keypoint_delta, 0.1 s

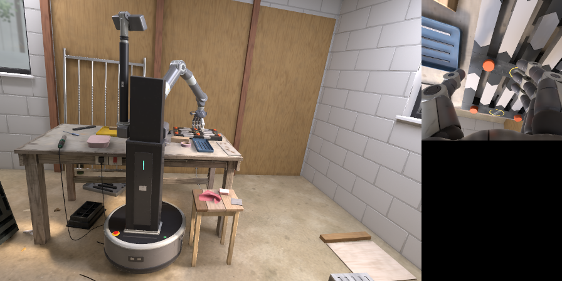R -54 505 2102, 1 100 1, -43 -1 90, 104, tips 0 -71 176, 30 60 178, 0 57 178, -30 60 178. Base. Camera 600, 3 28 96, 99 -11 0

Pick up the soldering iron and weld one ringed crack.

R450499484497500520500500479t500510500i500489500m500488500r500488500 B500500500
